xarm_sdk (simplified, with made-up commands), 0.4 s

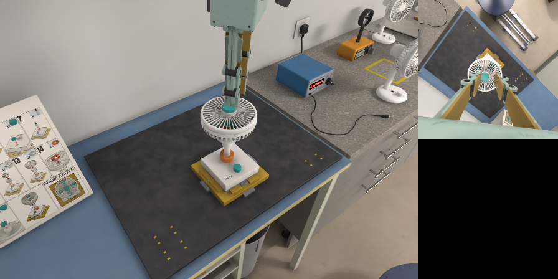R 492 -660 311, 0 -1 -100, 81 58 -1, 42. Camera 850 -235 689, -40 -60 -69, -82 57 -2
arm.set_servo_cartesian([492.0, -660.2, 310.8, -179.6, 0.7, 125.6])
arm.set_gripper_position(204)

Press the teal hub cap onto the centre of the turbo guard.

arm.set_servo_cartesian([491.7, -631.0, 340.1, -179.6, 0.4, 125.6])
